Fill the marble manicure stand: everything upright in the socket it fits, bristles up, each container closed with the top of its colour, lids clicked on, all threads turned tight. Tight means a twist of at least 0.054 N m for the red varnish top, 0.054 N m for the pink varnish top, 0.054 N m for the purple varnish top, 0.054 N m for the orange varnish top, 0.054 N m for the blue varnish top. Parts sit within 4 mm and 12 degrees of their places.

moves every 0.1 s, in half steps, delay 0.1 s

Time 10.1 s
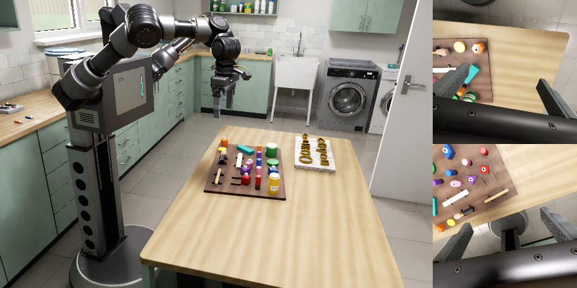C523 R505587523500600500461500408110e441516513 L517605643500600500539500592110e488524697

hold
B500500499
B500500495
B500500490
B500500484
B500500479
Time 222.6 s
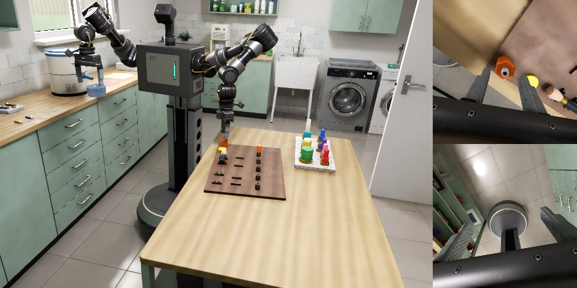C523 R359587614500600500409500541110e352517678 L513647621500600500525500403046e554533636

L500540500
L501536502
L500524500
L500512500
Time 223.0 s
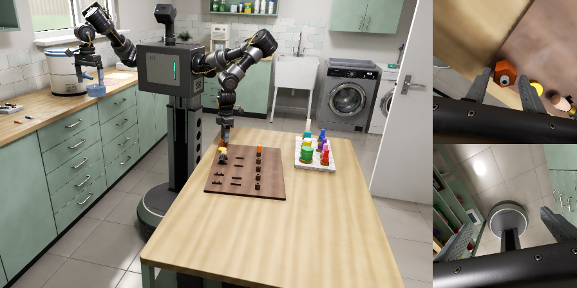C523 R359587614500600500409500541110e352517678 L513655620500600500525500403046e553539632

L500504500
hold
hold
L500500500502500499460
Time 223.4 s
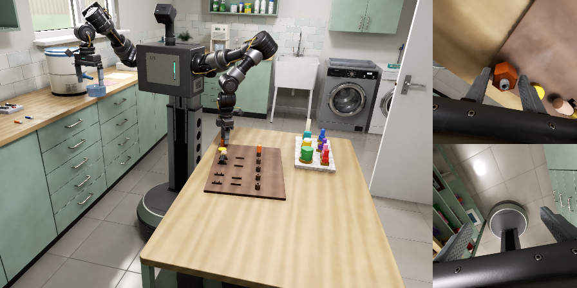C523 R359587614500600500409500542110e352517678 L514656620500600500525500403046e553540631

L500500500502500499460
L500500500500500500460
L498498501498500501462
hold
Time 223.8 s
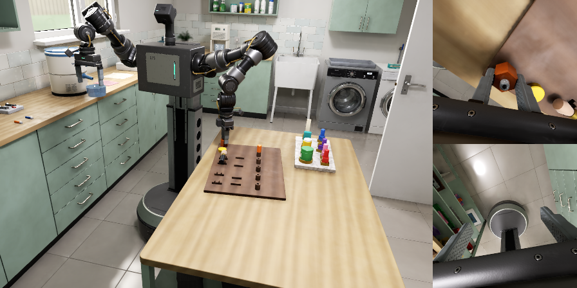C523 R359587614500600500409500542110e352517678 L514657620500600500525500403034e553540630

hold
L500500500
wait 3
L503488501
L508474502500498500500
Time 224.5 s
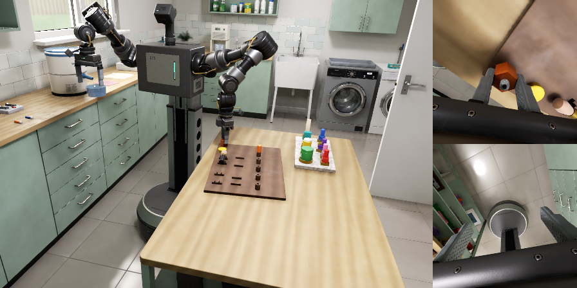C523 R359587614500600500409500541110e352517678 L514656620500600500525500403034e553540631

L530454500500492500500
L556440502502486499500e539456575
L586428499500478500500e540440599
L607424500499474498500e533432610
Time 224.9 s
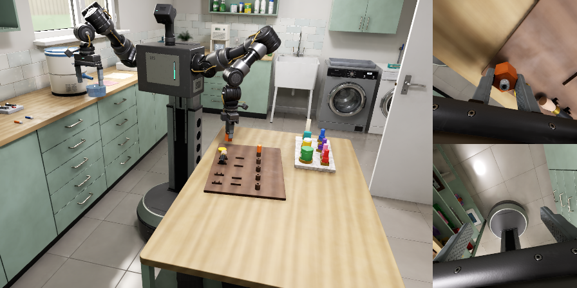C523 R359587614500600500409500541110e352517678 L521647620500600500531500405034e558535639

L616424500499472498500e524436610
L616426500502470499500
L615426498502470499500
L615426498502472499500
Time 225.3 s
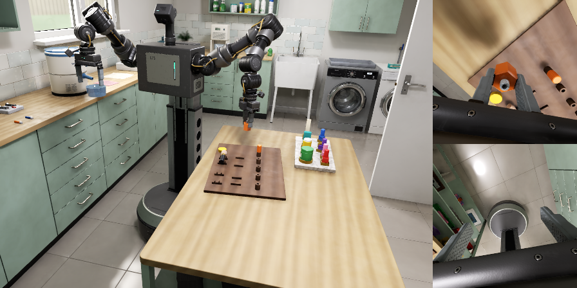C523 R359587614500600500409500542110e352517678 L543632620499600500549500413034e564523661

L617424497499472498500
L615426498499470498500
L615434498499470498500
L618448499502470499500
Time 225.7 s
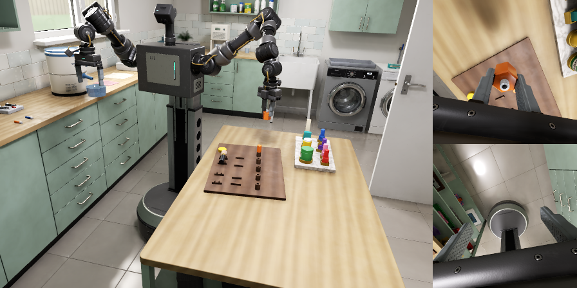C523 R359587614500600500409500541110e352517678 L566618620500600500566500424034e563516674

L620468498502470499500
L624486498502470499500
L625498500499470498500
L627500499499468498500
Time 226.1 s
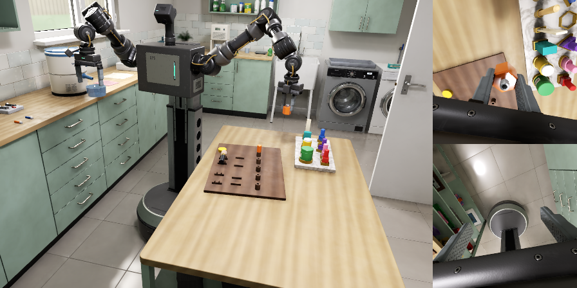C523 R359587614500600500409500542110e352517678 L590612620499600501579501439034e564516675

L625500500499468498500
L624500498501470497500
L624502498501470497500
L622506497501470497500e512572425
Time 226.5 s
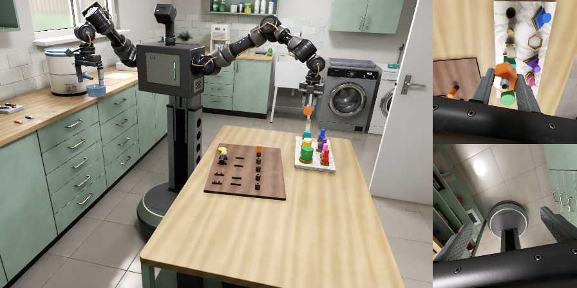C523 R359586614500600500409500541110e352517678 L615612620499600500590501457034e567524667

L608520498499472498500e516584434
L589542499499478498500e521594447
L555578500499486498500
L526608502
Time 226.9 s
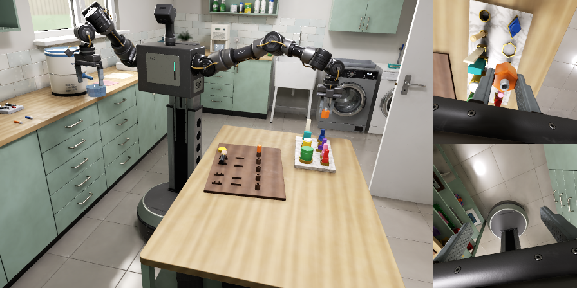C523 R359587614500600500409500542110e352517678 L634617619500600500596500474034e571541654

L504626500
L497626499
L497602499
L499570498
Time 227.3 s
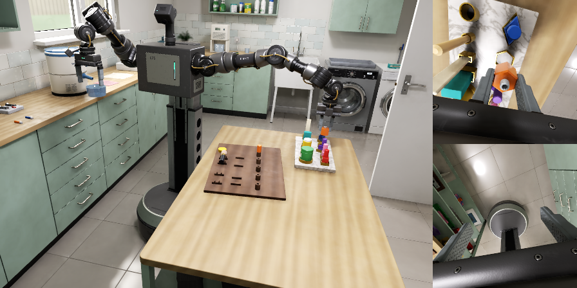C523 R359587614500600500409500541110e352517678 L636640619500600500597500475034e576556653

L500534500
L498512501500500500500
hold
hold
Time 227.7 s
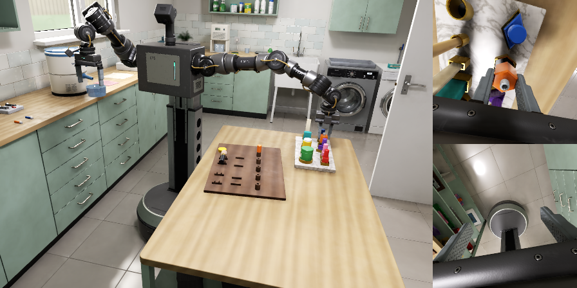C523 R359587614500600500409500542110e352517678 L636647619500600500597500475034e577562653

hold
L500504500
L498508501
L498514501
L499520503
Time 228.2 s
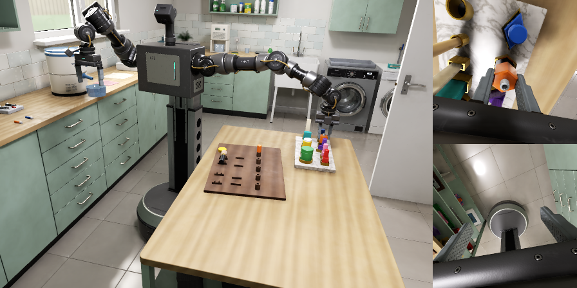C523 R359587614500600500409500542110e352517678 L636648619500600500597500475034e577563652

L499524503
L500526500
L500520500
L500514500
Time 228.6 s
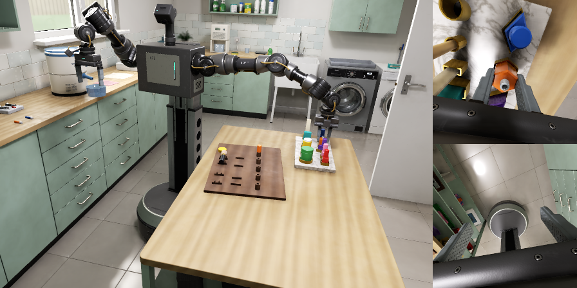C523 R359587614500600500409500541110e352517678 L636653619500600500597500475034e577566652

hold
hold
L500500500500500500513
hold
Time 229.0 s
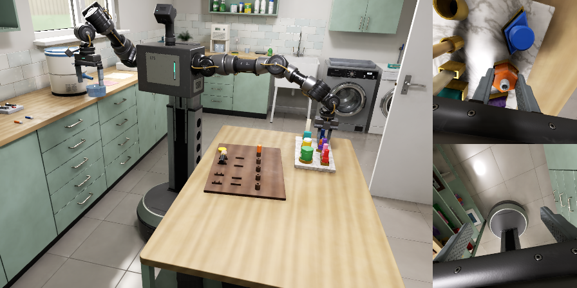C523 R359587614500600500409500542110e352517678 L636654619500600500597500475034e577567652

hold
hold
L498496501
L498486501
L500470500
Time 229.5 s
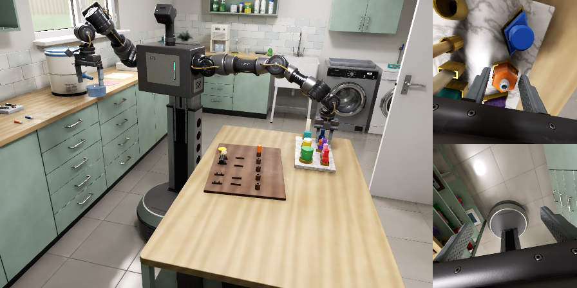C523 R359587614500600500409500542110e352517678 L636654619500600500597500475047e577567652

L500446500
L498420501
L498394501
L496378502500500500485
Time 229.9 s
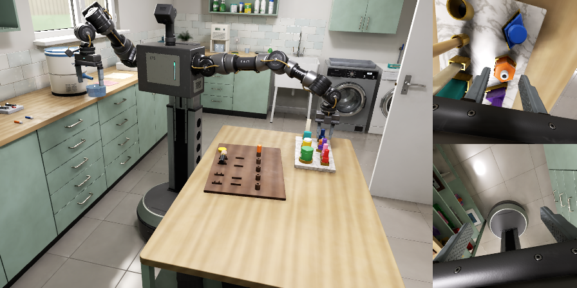C523 R359587614500600500409500541110e352517678 L636645619500600500597500475047e576561652

L490374499
L478386494
L447422483501502502500
L417458473501504502500
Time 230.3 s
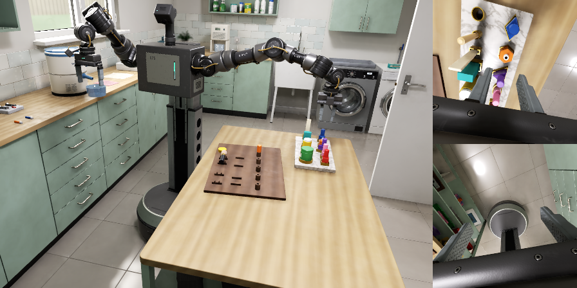C523 R359587614500600500409500542110e352517678 L634622619500600500597500475033e572546653

L392486466e476422531
L384494463500506500500e480436529
L381498462500506500500e481450524
L383502461500506500500
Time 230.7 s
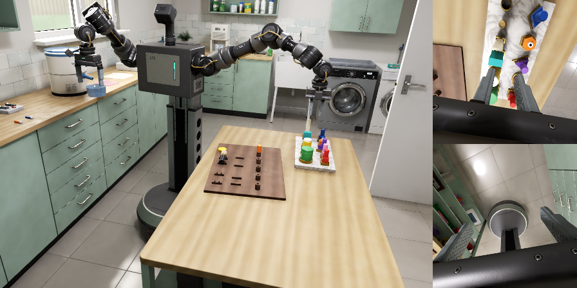C523 R359587614500600500409500541110e352517678 L616616613500600500596500472032e568531658

L386512462501506502500
L386528462501506502500
L389546463
L389562463498504501500
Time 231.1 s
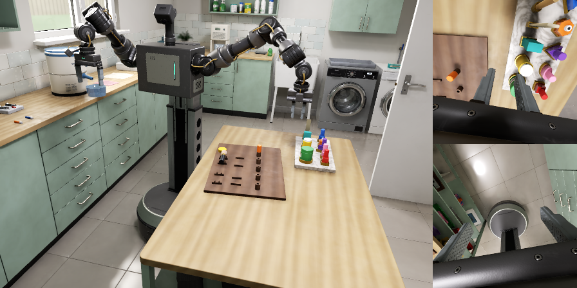C523 R359587614500600500409500542110e352517678 L593618605501600501595500468032e565526660

L389572463498506501500
L389574463499506503500
L391572464501506502500
L394568465500506500500e489540442
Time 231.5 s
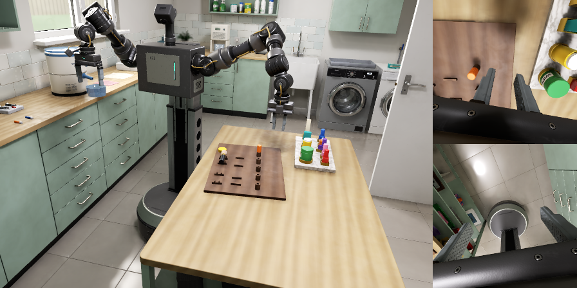C523 R359586614500600500409500542110e352517678 L571631598501600500594500465032e566532654

L414554472498504501500e487532450
L439538481498502501500
L468520492
hold
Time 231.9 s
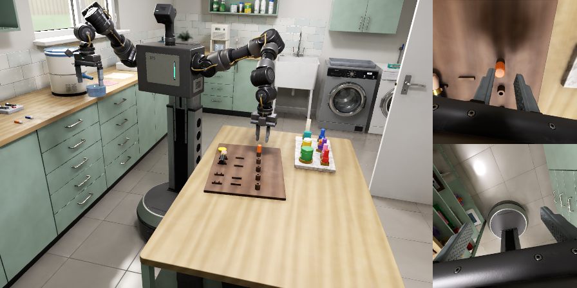C523 R359587614500600500409500542110e352517678 L554643592501600500593500463032e564539644

hold
hold
hold
L499504498
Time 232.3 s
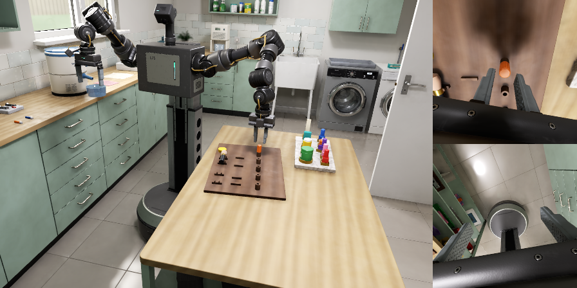C523 R359587614500600500409500541110e352517678 L553644592500600500593500462032e564540643

L500512500
L502524499
L503534501
L501536502
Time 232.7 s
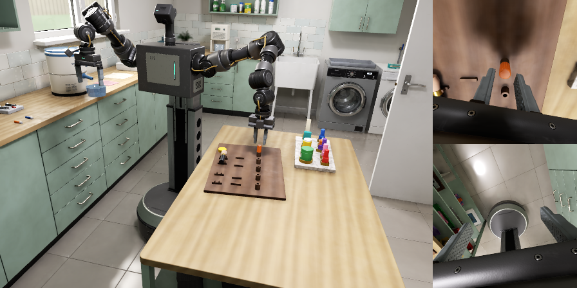C523 R359587614500600500409500542110e352517678 L552646592500600500593500462032e564541643

L500532500
L499522498
L498512501
L498504501
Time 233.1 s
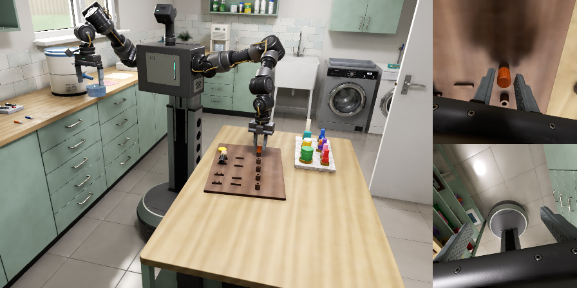C523 R359587614500600500409500541110e352517678 L553652592500600500593500462032e565546641

hold
hold
L501500502500498500468
hold
L500500500500500500500
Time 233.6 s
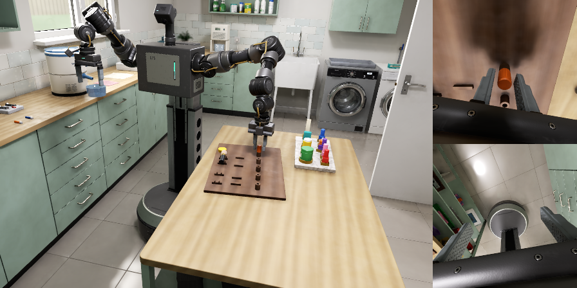C523 R359587614500600500409500542110e352517678 L553653592500600500593500463032e565546641

hold
hold
hold
L501486502
L501470502
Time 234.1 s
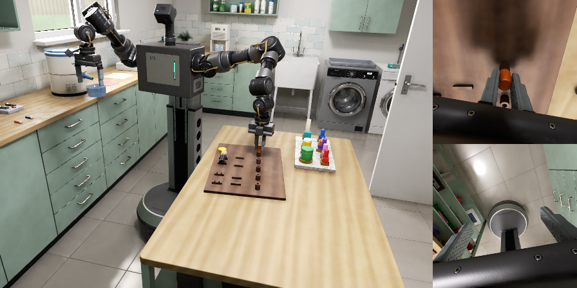C523 R359587614500600500409500542110e352517678 L553653592500600500593500463019e565546641

L504442503500498500500
L506420503
L517394507500494500500
L529386511500490500500e487428543
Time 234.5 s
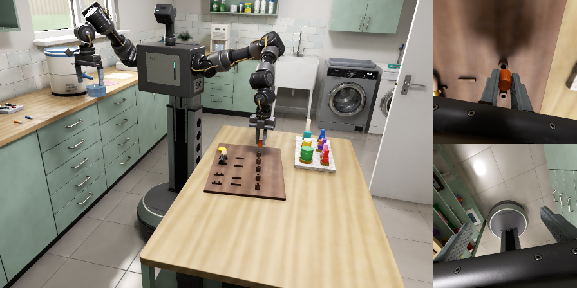C523 R359587614500600500409500542110e352517678 L554643592500600500593500463019e565540644

L551396518500484500500
L570420523502478499500
L594456531503470501500
L613482536500464500500
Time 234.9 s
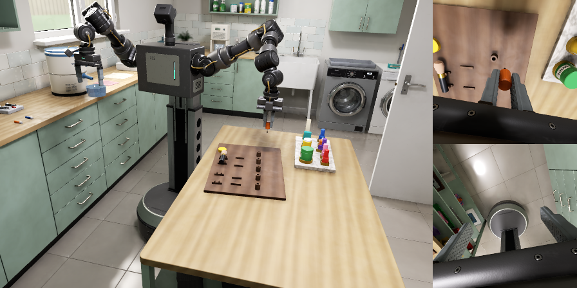C523 R359587614500600500409500542110e352517678 L562623595500600500596500473019e564528654

L621500538500462500500
L622502540500462500500
L622500543502462499500
L622498543501462497500
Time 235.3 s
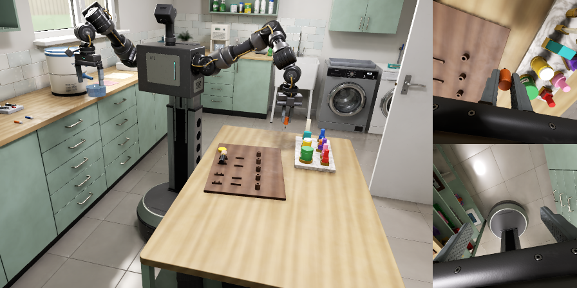C523 R359586614500600500409500541110e352517678 L585621602499600500600501497019e568530660

L622500540501462497500
L621502538501462497500
L620508539501462497500
L617518539501464497500
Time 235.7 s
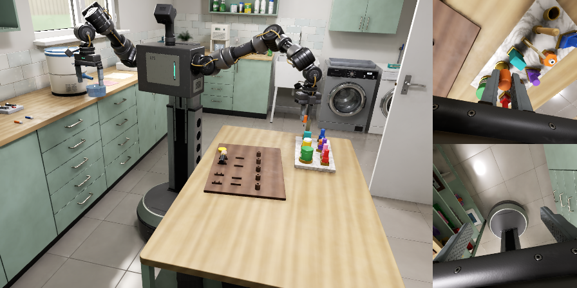C523 R359587614500600500409500542110e352517678 L609621610499600500597501523019e571535660

L605546534499468498500
L592570530500472500500
L569574522502478499500
L547556515501484497500
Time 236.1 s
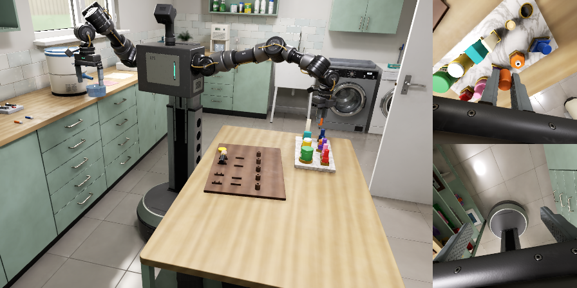C523 R359587614500600500409500542110e352517678 L630629617499600500589501545019e574550653

L523530508
L506510503
hold
hold
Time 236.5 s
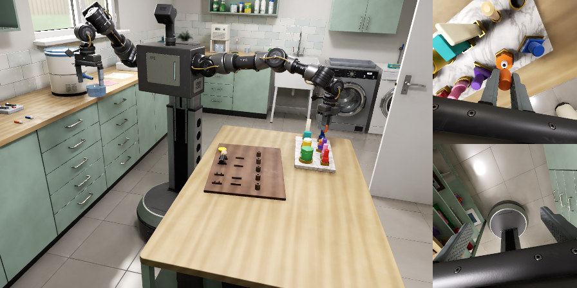C523 R359587614500600500409500541110e352517678 L636636619500600500586500551019e575559651

hold
hold
L500504500
L498508501
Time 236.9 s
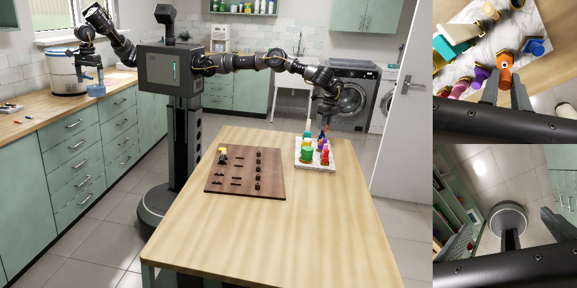C523 R359587614500600500409500541110e352517678 L636636619500600500586500551019e575559651

L498514501
L500518500
L500524500
L500528500
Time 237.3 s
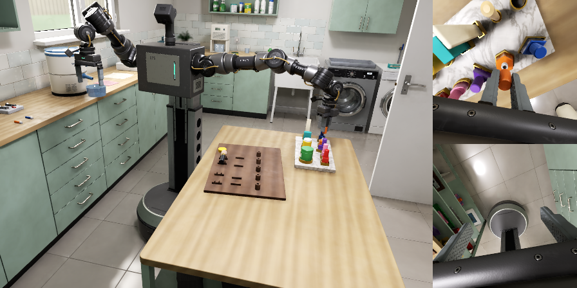C523 R359587614500600500409500541110e352517678 L636639619500600500586500551019e576561651

L500532500
L500530500
L500522500
L500514500500508500500
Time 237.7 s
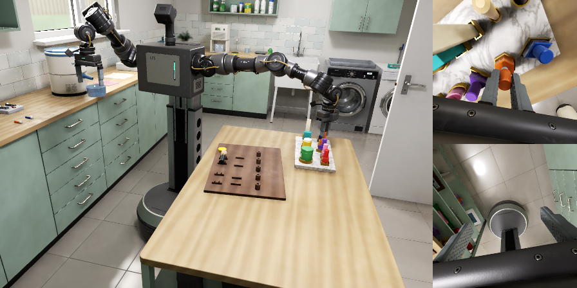C523 R359587614500600500409500542110e352517678 L636645619500600500586500551019e576565651

L500506500500546500500e501488506
L500502500500588500500
L500502500500614500500
L500502500500620500500
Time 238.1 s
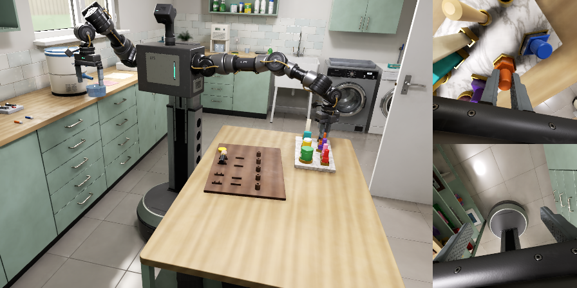C523 R359587614500600500409500542110e352517678 L636646619500600500597500525019e576563652

L500502500500620500500
L500502500500618500500
L500502500500620500500
L500502500500620500500
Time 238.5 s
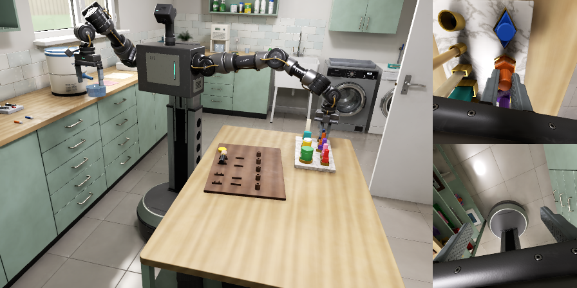C523 R359587614500600500409500541110e352517678 L636646619500600500584500446019e576559653

L500502500500620500500
L502502499500618500500
L500502500500620500500
L500502500500618500500
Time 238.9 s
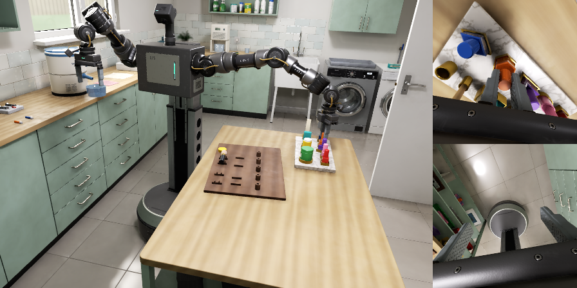C523 R359587614500600500409500542110e352517678 L636646619500600500528500404019e575556652

L499502498499620498500
L499502498500620500500
L500502500500620500500
L502502499500620500500
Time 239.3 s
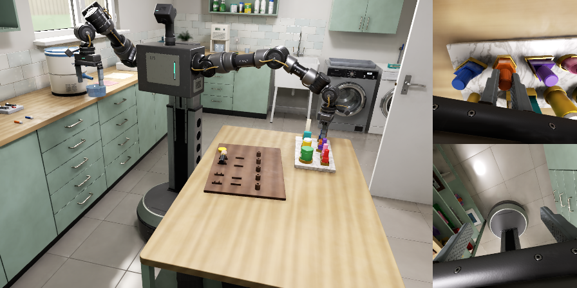C523 R359587614500600500409500541110e352517678 L636647619500600500441500419019e575556651

L500502500500620500500
L500502500500618500500e504526498
L500502500500618500500
L500502500500616500500
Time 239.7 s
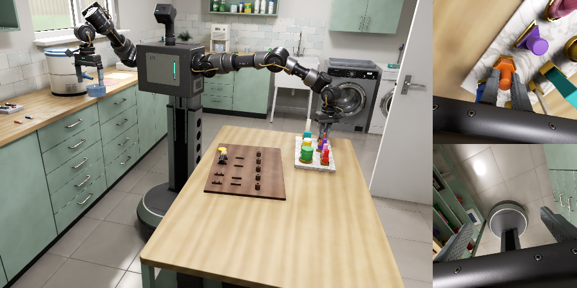C523 R359587614500600500409500541110e352517678 L636647619500600500401500488019e575559649

L500502500500596500500
L500502500500572500500
L500502500500540500500
hold
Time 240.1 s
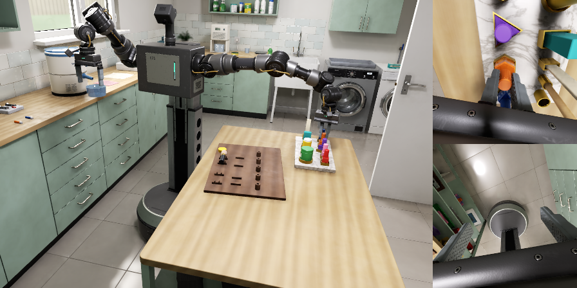C523 R359587614500600500409500542110e352517678 L636647619500600500412500548019e576564650

hold
hold
L500502500498544501507e509524513
L500502500498590501500
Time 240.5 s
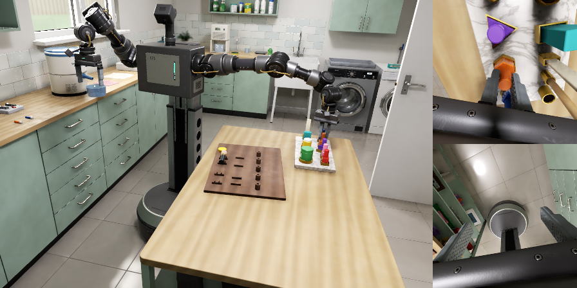C523 R359587614500600500409500541110e352517678 L636647619500600500419500559019e576564650

L500502500500618500500
L500502500500620500500
L500502500500622500500
L500502500500618500500
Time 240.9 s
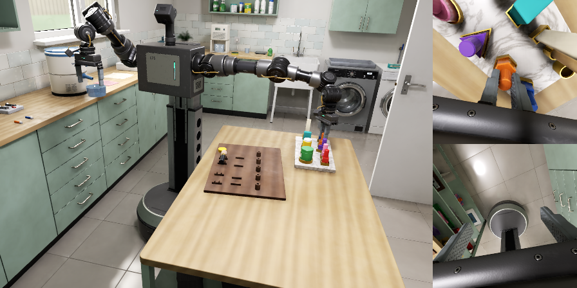C523 R359587614500600500409500541110e352517678 L636647619500600500476500597019e579572654

L500502500500600500500
L500502500500572500510
L499502498500540500509
hold
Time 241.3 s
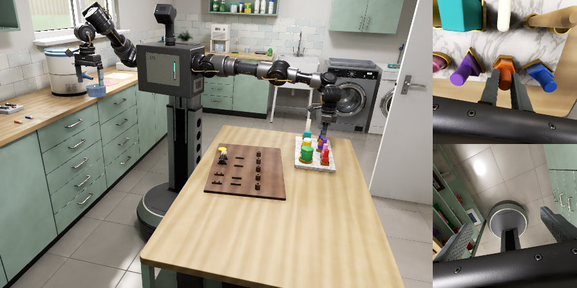C523 R359587614500600500409500541110e352517678 L636647619500600500543500591019e580576656

hold
L502498499500490500500
L500496500500452500500
L500496500498410501500
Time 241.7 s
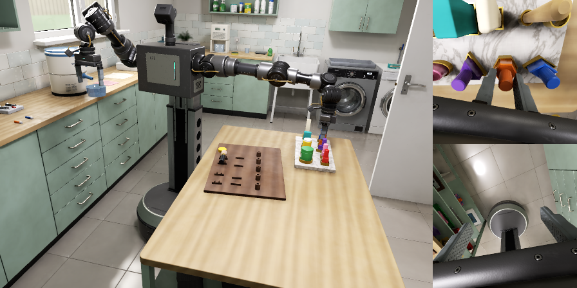C523 R359587614500600500409500542110e352517678 L636647619500600500547500588028e580576656

L500498500500384500500
L500498500500378500500
L500500500500378500500
L501498497499378498500
